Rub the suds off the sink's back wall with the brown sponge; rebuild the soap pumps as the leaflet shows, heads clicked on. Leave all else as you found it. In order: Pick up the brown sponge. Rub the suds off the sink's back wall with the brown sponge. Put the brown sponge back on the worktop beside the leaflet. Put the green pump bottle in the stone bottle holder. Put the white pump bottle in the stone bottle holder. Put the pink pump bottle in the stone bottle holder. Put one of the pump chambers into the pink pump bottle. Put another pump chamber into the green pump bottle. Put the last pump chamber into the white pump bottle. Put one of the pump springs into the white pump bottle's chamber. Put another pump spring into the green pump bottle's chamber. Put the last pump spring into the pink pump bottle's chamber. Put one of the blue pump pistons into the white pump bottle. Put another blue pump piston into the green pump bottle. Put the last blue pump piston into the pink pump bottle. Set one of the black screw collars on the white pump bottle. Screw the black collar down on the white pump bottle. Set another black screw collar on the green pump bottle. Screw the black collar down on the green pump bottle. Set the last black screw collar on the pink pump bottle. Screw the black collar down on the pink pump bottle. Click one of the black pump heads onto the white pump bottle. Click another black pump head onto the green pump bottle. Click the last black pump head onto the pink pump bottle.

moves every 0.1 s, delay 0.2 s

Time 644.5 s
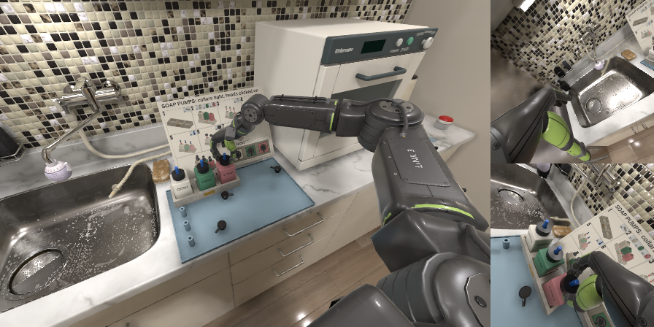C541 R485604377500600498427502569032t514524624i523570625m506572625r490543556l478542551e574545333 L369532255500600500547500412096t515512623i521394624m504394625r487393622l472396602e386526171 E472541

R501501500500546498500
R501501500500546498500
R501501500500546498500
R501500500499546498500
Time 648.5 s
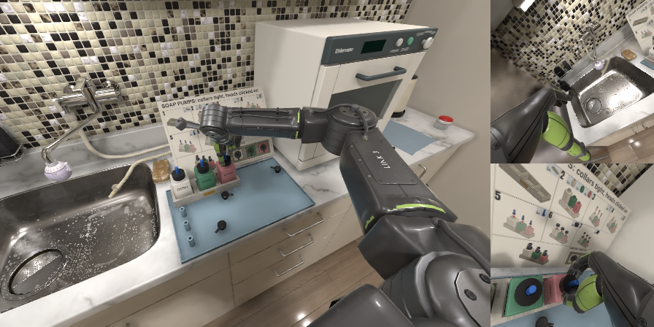C541 R485604378500600498533502594032t516522624i523569625m505570625r490542556l478541551e553551337 L369532255500600500547500412096t515512623i521394624m504394625r487393622l472396602e386526171 E472541

R502500499500480500500t500497500i500503500m500503500
R502500498500463501500t500495500i500505500m500505500
R502500498500456501500m500504500
R502498499500455501500t500498500m500502500
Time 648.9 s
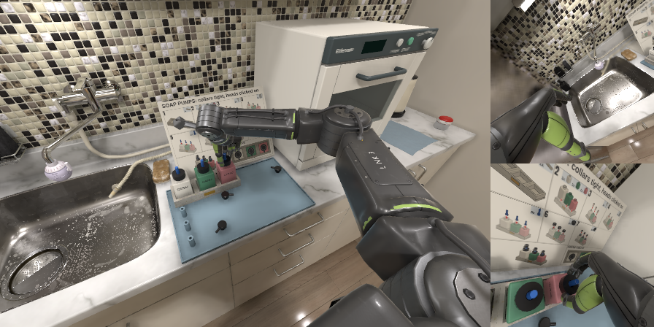C541 R485604378500600497510503600039t516519624i524573625m505574625r490541557l478541552e559552336 L369532255500600500547500412096t515512623i521394624m504394625r487393622l472396602e386526171 E472541

R501497499500455502500i500501500m500501500r500500502l500500501
R501496499500454502500i500501500
R502497500500454502500l501497503
R502497501500455502500m501501500r500500502l501498503
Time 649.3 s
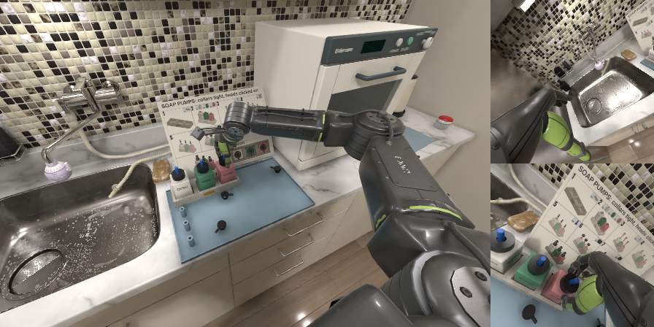C541 R485604377501600497444503583044t515517624i524576625m505576625r490541559l478541552e572554334 L369532255500600500547500412096t515512623i521394624m504394625r487393622l472396602e385526171 E472541

R502498501500455502500l501499503
R502499501500455502500r500500502
R501499501500455502500r500500502l500500502
R501499500500455502500t500505500i500496500m500494500r500499505l500500504
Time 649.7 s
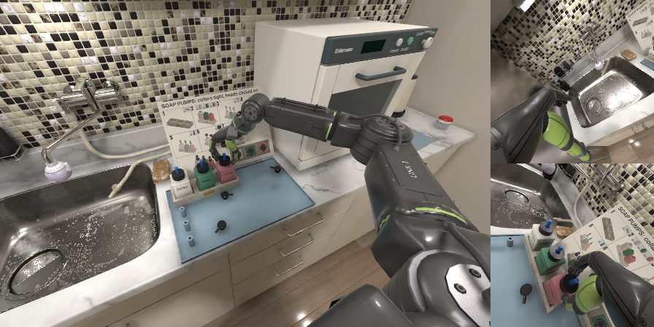C541 R485604377501600497404502528044t515517624i524576625m506577625r490541561l479539556e572557333 L369532255500600500547500412096t515512623i521394624m504394625r487393622l472396602e385526171 E472541

R501499499501454501500m500490500
R501498500501454501500i500496500m500495500
R501499499500468501500t499503500i500496500m500501500
Rt499500500i500501500m500499500
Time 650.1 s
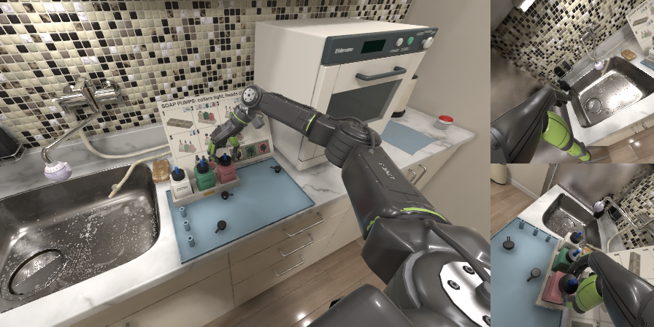C541 R485604377500600498411499454036t516521624i524573625m506571625r490540566l479539560e556560336 L369532255500600500547500412096t515512623i521394624m504394625r487393622l472396602e386526171 E472541

Rt500508499i499497500m500495499r500500499l500500499
Rt501515497i499494499m500491498r500500497l501500497
R502499500500501500500t501513497m500493498
Rt501514497i499493499m500492498r500500497l501501497
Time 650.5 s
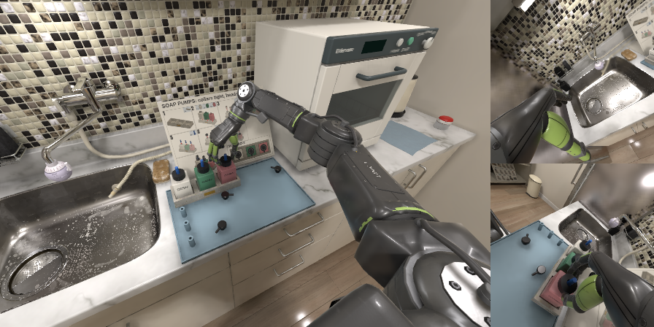C541 R485604377500600498413499450034t515523624i523572625m506570625r491540565l479539559e552560336 L369532255500600500547500412096t515512623i521394624m504394625r487393622l472396602e386527171 E472541

Rm500491498r499500497l501500497
R501500500500512500500t503524493i499487497m499486495
R502500500501531499500t504534488i498483495m499482493r500500497l500500498
R503500499500542499500t504537485i498482494m499481492l500500498
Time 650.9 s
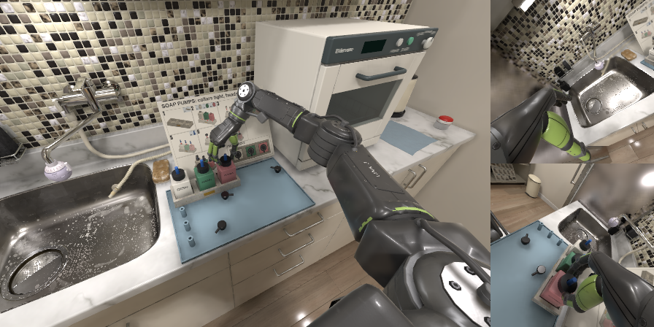C541 R485604377500600497410499457032t515523624i524571625m506569625r490540561l479539555e555560336 L369532255500600500547500412096t515512623i521394624m504394625r487393622l472396602e386526171 E472541

R502500498500545499500t505540484i498481494m499481492r500501497l500500498
R501501498500546499500t505537485i498482495m500482493l500501498
R501501498500546499500t505534487i498483496m500483494
R500501498500545499500t504531489i498485496m500485494r500501499
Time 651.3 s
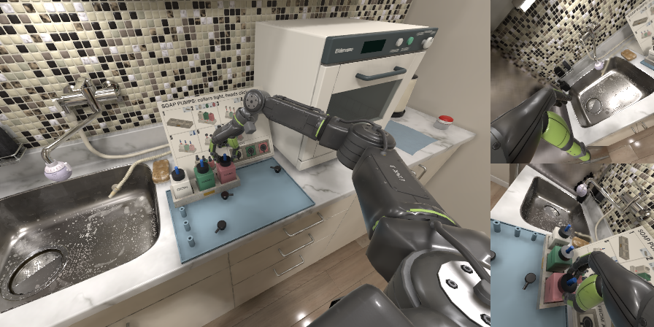C541 R485604378500600498405501531030t515524624i524570625m506568625r490541557l479540552e571560333 L369532255500600500547500412096t515512623i521394624m504394625r487393622l472396602e385527171 E472541

R500502497500545499500t504526491i498487497m500487495r500501499l500501499
R501502498500546499500t504523493i498489497m500488496
R501502498500546498500t504521495i498490498m500490497r499501499l500501499
R500501498499546498500t503519495
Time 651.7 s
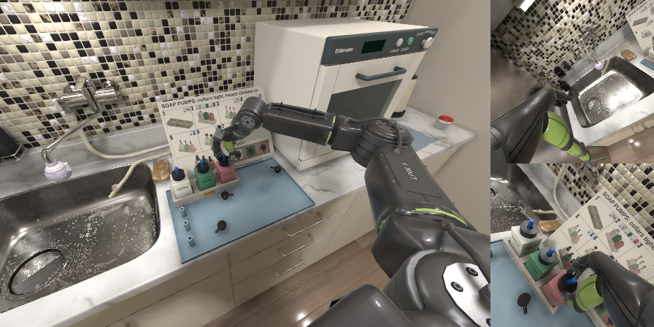C541 R485604378499600498439501579031t515524624i524571625m506569625r490542557l478541551e573557333 L369532255500600500547500412096t515512623i521394624m504394625r487393622l472396602e385526171 E472541

R500501499499546498500r500501499
R500501499500546498500
R500501499500546498500t503523493i498488497m500489496
R500501499500539498500t502517496i499492498m500492497
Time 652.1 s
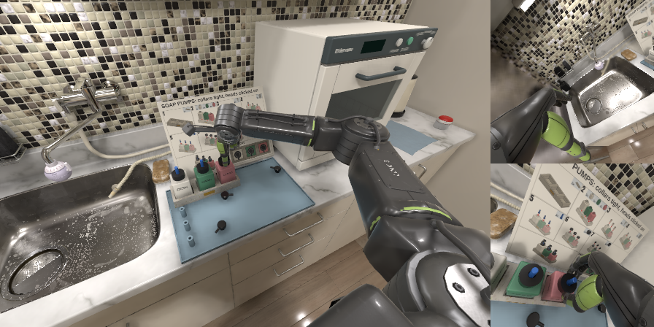C541 R485604378499600498504502600032t516523624i524571625m506569625r490543556l478542551e560558336 L369532255500600500547500412096t515512623i521394624m504394625r487393622l472396602e386526171 E472541

R500501499500521499500t500504500i500498500m500498500
R501502499500499499500t500498500i500502500m500502500
R502502499499476500500t501497500i500504500m500504500
R502501498499460501500t500494500i500507500m500507500r500499501l500500501
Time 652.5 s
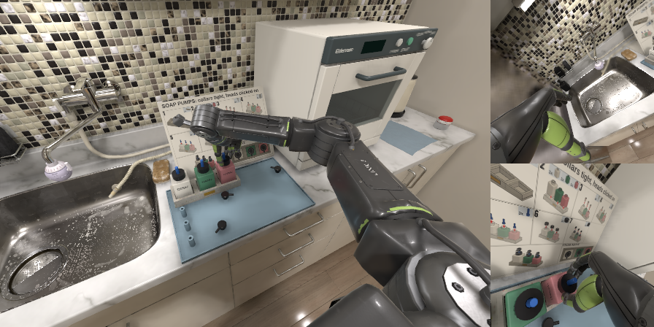C541 R485604378500600499535501594034t515522625i524572625m506570625r490543556l478542551e552559337 L369532255500600500547500412096t515512623i521394624m504394625r487393622l472396602e386526171 E472541

R502499498500455501500m500507500r500498504l500499504
R501498498500455501500i500502500m501504500r500499503l501497504
R501497499500454501500t500499500i500499500r500499506l500499504
R501497499500454502500r500499505
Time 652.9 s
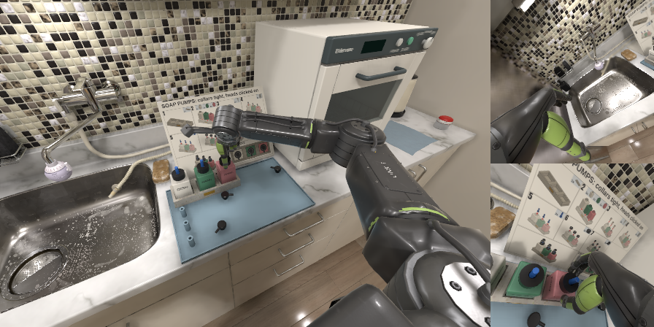C541 R485605377501600497464503593047t515516625i524578625m506577625r490541559l478540554e567560335 L369532255500600500547500412096t515512623i521394624m504394625r487393622l472396602e385526171 E472541

R502498500500455502500t500501500r500500503l500500502
R502499500500455502500r500500502
R501498501500454502500r500500502l500500502
R502498501500455502500l500500502
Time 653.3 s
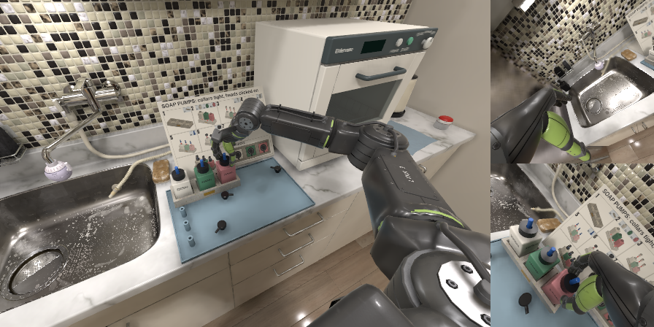C541 R485604377501600498413502549045t515517625i524577625m507577625r490541564l478540557e574561332 L369532255500600500547500412096t515512623i521394624m504394625r487393622l472396602e385526171 E472541

R501499500500455502500r500500502
R501499500500454501500l501499502
R501499499500454501500
R501499499500456501500t500504500i500497500m500496500
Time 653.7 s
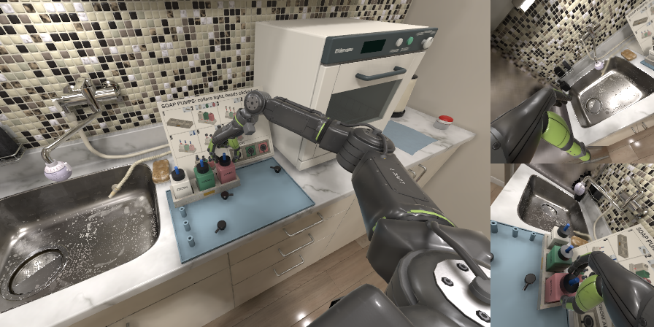C541 R485604378501600497402500481045t515517625i524577625m507577625r490540566l478539559e564564334 L369532255500600500547500412096t515512623i521394624m504394625r487393622l472396602e385526171 E472541

R501499498500470501500t500512500i500488500m500488500
R501498497m500488500
R503498498501499500500t500509498i499497499m500496498r500500499l500500499
R503499499501504500500t502526491i498493497m499490495r500500497l500500498
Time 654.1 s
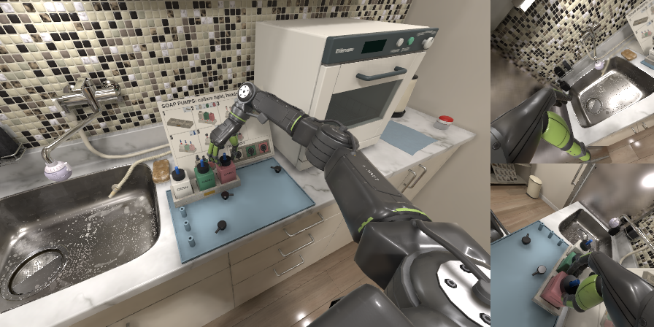C541 R486604377500600497414498449033t515522625i524568626m507571626r490540566l479539560e552562336 L369532255500600500547500412096t515512623i521394624m504394625r487393622l472396602e386526171 E472541

R502501500500518499500t504541482i497485494m499482491l501500497
R501501500500535498500t504541481i498481494m499478491r500500497
R502500499500544499500t505541481i498478493m499475490r500500497l501501497
R502500498500546500500
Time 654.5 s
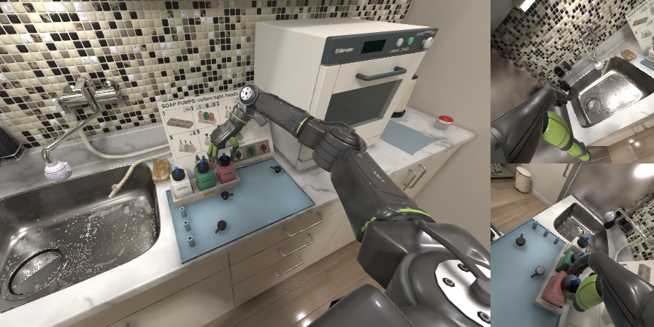C541 R486604377501600498403500474030t516526624i523570625m506572625r490540563l479539557e560564335 L369532255500600500547500412096t515512623i521394624m504394625r487393622l472396602e386527171 E472541

R502501499500546499500r500500497l500500498
R501501499500546499500r500500497l500500498
R501502499500546499500
R502502499500546498500t504541480r499501497l500501498
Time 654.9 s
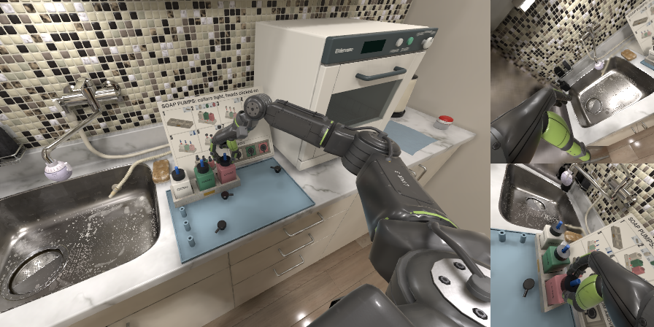C541 R485604377500600497409501542030t516526624i524569625m505572625r491540560l479539554e574564332 L369532255500600500547500412096t515512623i521394624m504394625r487393622l472396602e386526171 E472541

R503502499500546498500
R503502499500546498500
R503502499500547498500r500501499l500501499
R503502499499546498500
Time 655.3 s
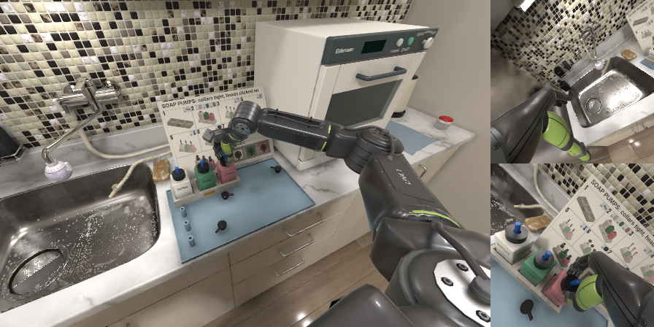C541 R485604377499600498457502590030t516526624i524569625m506572625r490541557l479540552e571563333 L369532255500600500547500412096t515512623i521394624m504394625r487393622l472396602e386526171 E472541

R503502499499541498500
R503502499499535498500t506541481r500502499
R503502499499532498500t508541481i497481494
R503502499499530498500
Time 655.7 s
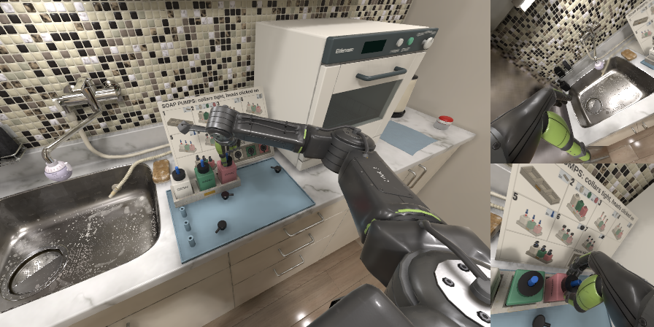C541 R485604377498600498516502599029t511526624i525567624m506573625r490542556l478541551e557564336 L369532255500600500547500412096t515512623i521394624m504394625r487393622l472396602e386526171 E472541

R503502498499523498500t511540482i497483495m499475490
R502499499500498500500
Rt518539482m497473489
hold
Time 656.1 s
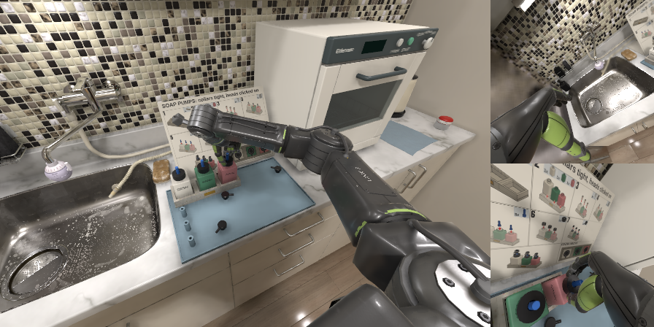C541 R485604377499600499535501594029t508526623i525567624m508574625r490543556l478541551e551565336 L369532255500600500547500412096t515512623i521394624m504394625r487393622l472396602e386526171 E472541

hold
hold
R500500500499499500500t516540482
R499500500499497500500
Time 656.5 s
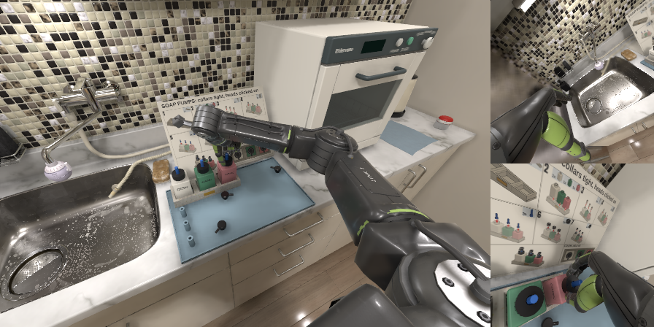C541 R485604377499600499534501594029t509526624i525567624m506574625r490543556l478541551e552565336 L369532255500600500547500412096t515512623i521394624m504394625r487393622l472396602e386526171 E472541

R499500500500498500500t516539483i496484495m499475490
R499500500500499500500t512530489i497488496m500481493
R499500500t504511498i499496499m500493499
Rt499499500i501500500m500501500
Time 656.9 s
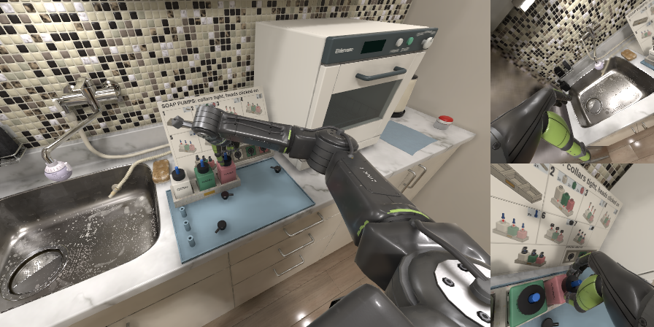C541 R484604378499600499530501596030t511525624i524567625m506573625r490543556l478541551e552565336 L369532255500600500547500412096t515512623i521394624m504394625r487393622l472396602e386526171 E472541

Rt499497500i501503500m499504500
Rt500496499i501505500m499505500
Rt503488499i500512500m500511499r500498504l500499502
Rt504491500i499509501m500506500r500499503l500498505
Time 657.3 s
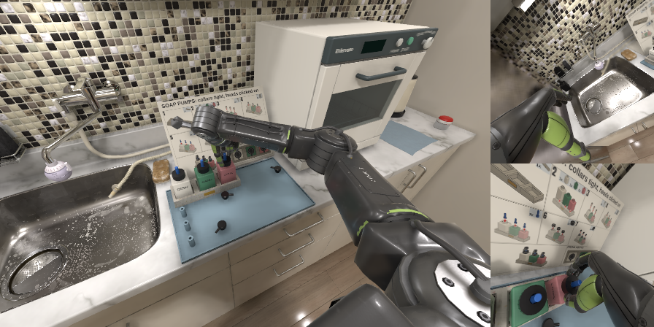C541 R483604378499600499530501595039t510521624i525572625m506578626r490543556l478541551e551565336 L369532255500600500547500412096t515512623i521394624m504394625r487393622l472396602e386526171 E472541

Rt504495501i499505501m501500500r500498507l500499504
R501498500t502500501i499500500m500496500r500499504
R501492499m500496500r500500504l501500502
R502484499t501501500r500500502
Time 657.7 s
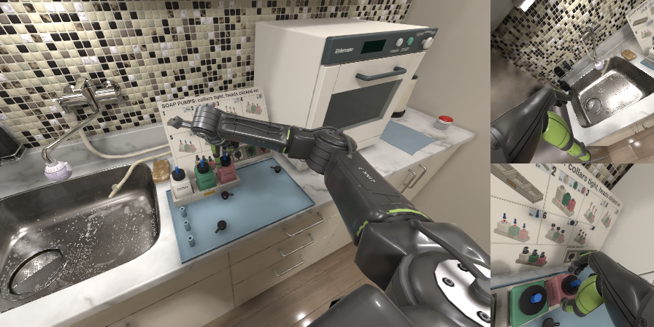C541 R483604378499600499531501595052t514513624i524579626m506581625r490541562l478540556e551565336 L369532255500600500547500412096t515512623i521394624m504394625r487393622l472396602e386526171 E472541

R506477501r500500502l500500502
R513476503t500505500i500496500m500496500r500499502l500499503
R529485507500501500500t501511499i500495500m500495499r500499501l500500501e522490500
R544497511t500504500i500497500m500497500r500499501l501500501
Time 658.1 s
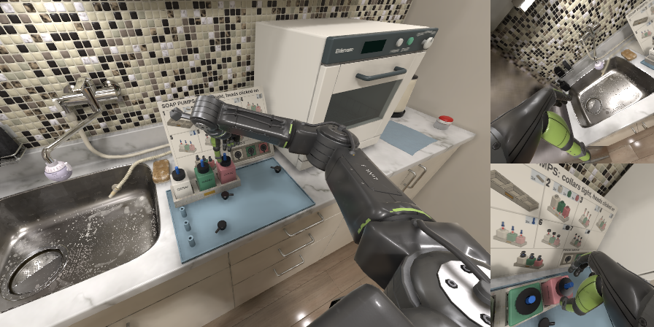C541 R486596378499600499531501595048t515515624i524578625m506578625r490541565l478539558e553561336 L369532255500600500547500412096t515512623i521394624m504394625r487393622l472396602e386526171 E472541

R550509513500501500500t501513497i499493499m500493498r500500499l501500500
R548517512500501500500t499497500i500501500m500500501r500500501l500500501
R546523511500502500500
R545525511
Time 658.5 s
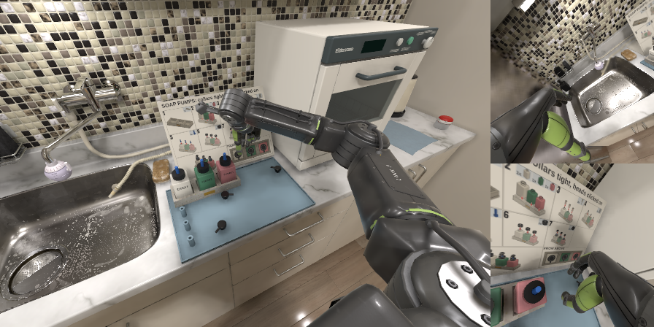C541 R507600384499600499532501595034t515524623i523573625m506573625r490540566l479539559e570562334 L369531255500600500547500412096t515512623i521394624m504394625r487393622l472396602e385526171 E472541

R544527511500502499500t500497501
R542528510e528503487
R539531509
R535531508501501500500
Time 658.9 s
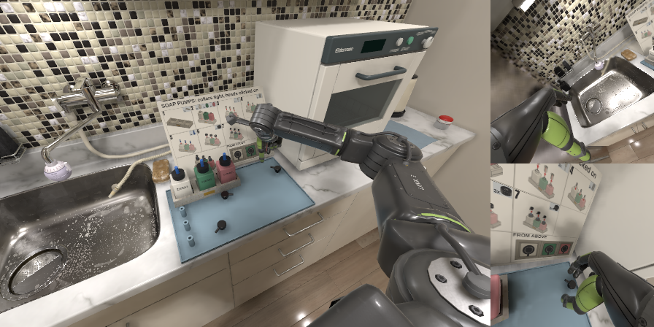C541 R526613389500600499534501594041t515519624i524575625m506574626r490540566l478539560e584565328 L369532255500600500547500412096t515512623i521394624m504394625r487393622l472396602e385526171 E472541

R526524506
R516514503
R507506501
hold
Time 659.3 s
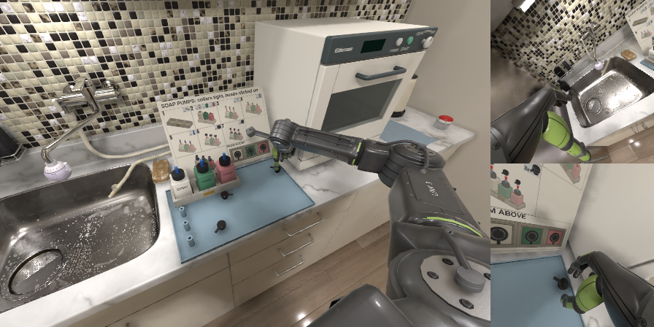C541 R535622392500600499535501594041t515519625i524575625m506574626r490540566l478539560e590567324 L369532255500600500547500412096t515512623i521394624m504394625r487393622l472396602e385526171 E472541

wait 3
R501499499
R500500499
R498505500
R497510501t500507500i500495501m500493500
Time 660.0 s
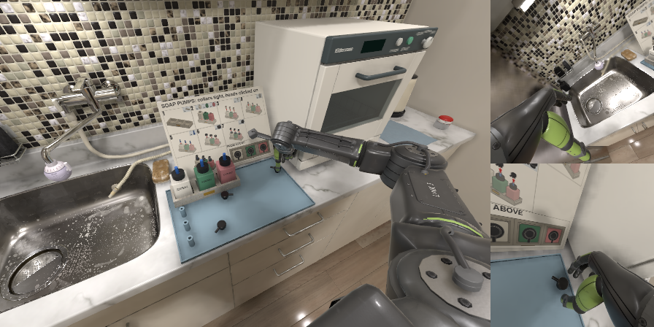C541 R536623392500600500535500594041t515519625i524575625m506574626r490540566l478539560e590567323 L369532255500600500547500412096t515512623i521394624m504394625r487393622l472396602e385526171 E472541

R497513501t500513500i500489501m500487500
R499513500t500512500i500488500
R501507499t500504499i500497499m500498499r500500499
Rt501510497i499496498m500496497r500500498l501500498
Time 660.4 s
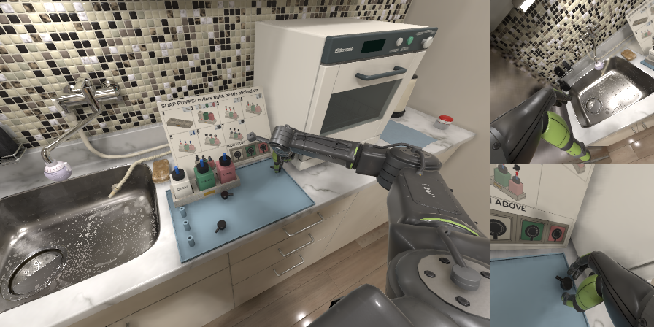C541 R535628393500600499535501594023t515528625i524566626m506565626r490540566l478539560e589569324 L369532255500600500547500412096t515512623i521394624m504394625r487393622l472396602e385526171 E472541

Rt502517494i499493497m500493496r500500497
Rt502513496i499493498m500493497r500500497l501500497
Rt501512497r500500497
R500497499500499500500r500500497l500500498
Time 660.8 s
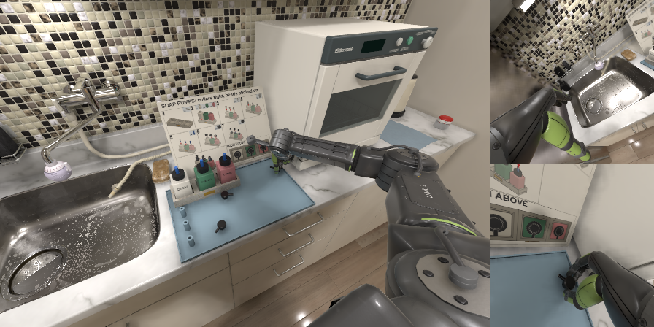C541 R535629392500600499535501594021t515530624i524566625m506565625r490540564l479539558e589570324 L369532255500600500547500412096t515512623i521394624m504394625r487393622l472396602e385526171 E472541

R500490499500496500500m500494498r500500497l500500498
R501481500501492500500r500500497l500500498
R501466500500485500500
R500454499500478500500r500501497l500501498
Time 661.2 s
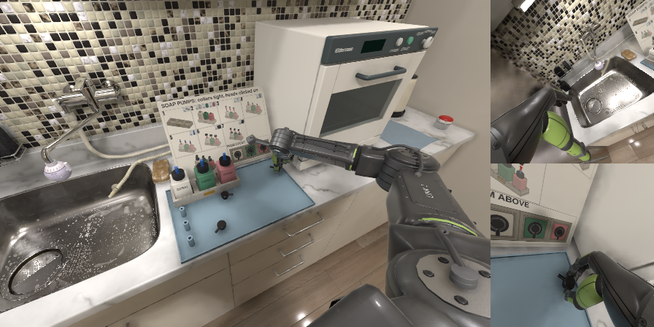C541 R535626392500600500531500595021t515530624i524566625m506564625r491540560l479539555e590568323 L369532255500600500547500412096t515512623i521394624m504394625r487393622l472396602e385526171 E472541

R500447499500476501500t501513496m500493498l500501498e517478492
R499446499500475501500m500494498l500501498e515479492
R493449497500471500500r499501499
R484456493500469500500t501512497l500501499
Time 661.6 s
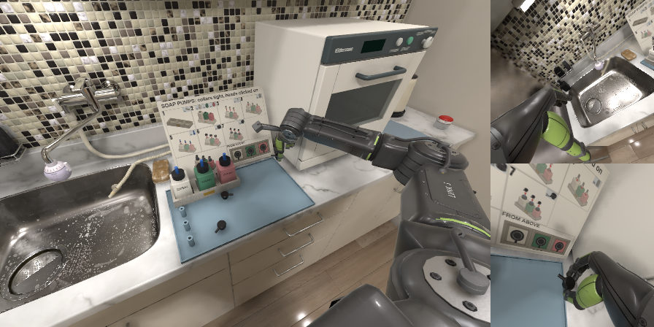C541 R534603393500600500494500600021t515530624i524566625m506564625r491541557l479541552e597560320 L369532255500600500547500412096t515512623i521394624m504394625r487393622l472396602e385526171 E472541

R470471488500468500500r499501499l500501499
R457485484500467500500r500502499
R451494482500467500500
R450498482500468500500t501513496
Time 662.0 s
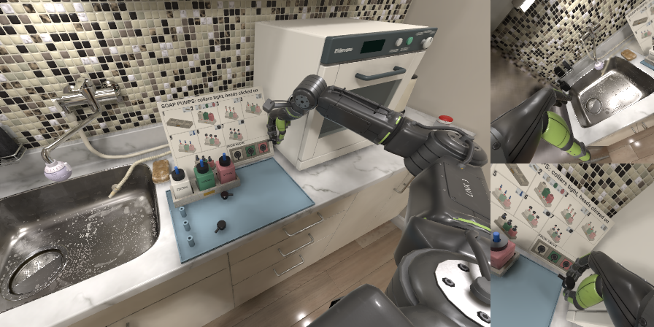C541 R521590388500600500447500585021t515530624i524566625m506564625r490542556l478542551e594557322 L369532255500600500547500412096t515512623i521394624m504394625r487393622l472396602e385526171 E472541

R450500481500469501500e474502515
R450499481500469501500t501512497
R450499481500469500500t501514496i499492498m499493497
R450500481500469500500t501513496i499493498
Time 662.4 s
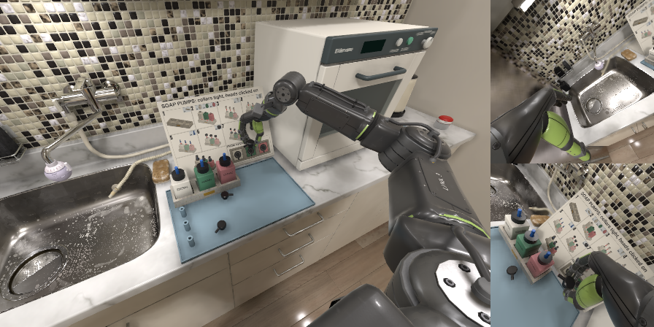C541 R502590381500600500417500556021t515530624i524566625m506564625r490543556l478542551e583559329 L369532255500600500547500412096t515512623i521394624m504394625r487393622l472396602e385526171 E472541

R451499481500469500500t501515495i499492498
R451499481500470501500t501517495i498491498m500492498
R450499481500471501500t501518494m500492497
R451500481500473500500m500491497e445496505
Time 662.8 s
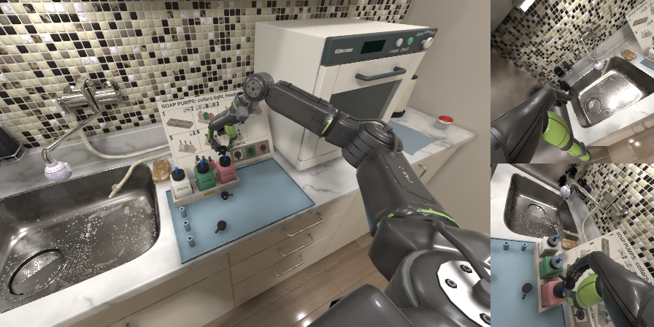C541 R479590373500600500401500511020t515530624i524566625m506564625r490543556l478542551e563561335 L369532255500600500547500412096t515512623i521394624m504394625r487393622l472396602e385527171 E472541

R452500481501475500500i499490497e444494501
R455501483501478501500e446493497
R466500487500484501500e457495494
R480500492500490500500
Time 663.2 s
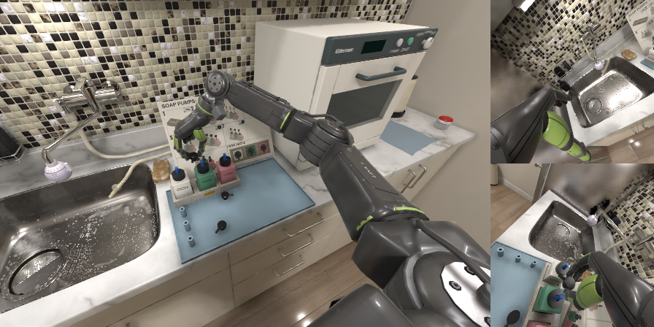C541 R457590364500600500404500470020t515530624i524566625m506564625r490543556l478542551e539558336 L369532255500600500547500412096t515512623i521394624m504394625r487393622l472396602e386527171 E472541

R492499496501495500500
Rt501512497i499494498m500494498
hold
hold
